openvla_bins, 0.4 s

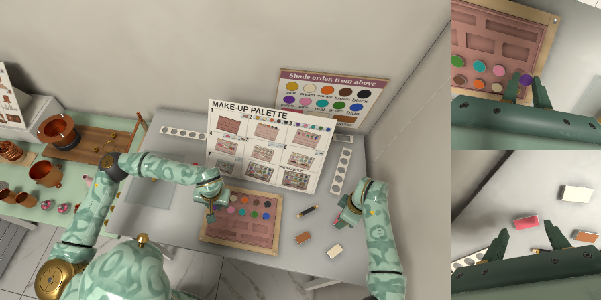R 397 224 877, 4 51 86, -62 68 -38, 66. L -39 194 906, 4 52 85, -98 -14 13, 24. Base. Camera 935, -5 -52 -86

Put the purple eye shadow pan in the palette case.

128 128 128 128 128 128 154 140 129 139 128 129 129 38 128 128 128
